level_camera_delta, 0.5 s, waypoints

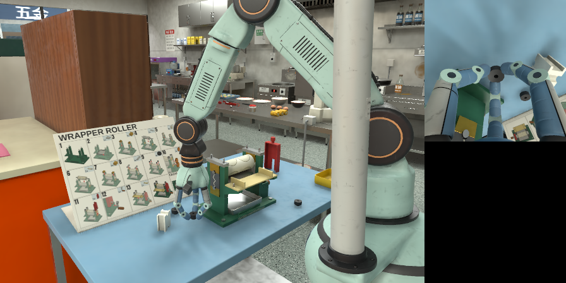R -55 444 817, 1 100 0, -82 1 57, 19, tips 0 -17 146, 17 8 146, -15 9 146. Base. Camera 501, 0 27 96, 100 0 0

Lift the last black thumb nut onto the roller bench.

R500540500500515500485t500502499i497498499m502499499 B499500500
